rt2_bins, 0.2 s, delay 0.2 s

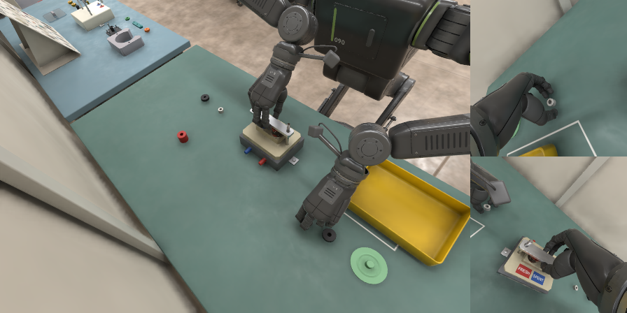R 470 -2 116, 0 0 -100, 100 -1 0, 20, tips 15 30 124, 24 64 125, 6 64 125, -10 40 65, -21 39 59. L 566 217 14, 0 0 -100, -100 1 0, 34, tips 15 -22 124, 25 -72 125, 7 -70 125, -10 -42 59, -22 -41 54. Base. Camera 795 287 606, -31 -47 -83, -71 69 -13

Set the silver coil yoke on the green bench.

0 128 128 141 128 128 128 245 128 128 128 128 127 127 128 128 128 128 128 127 128 128 127 127 125 144 128 128 126 154 128 128 128 128 128 128 128 128 128 128 128 129 128 128 129 128 128 128
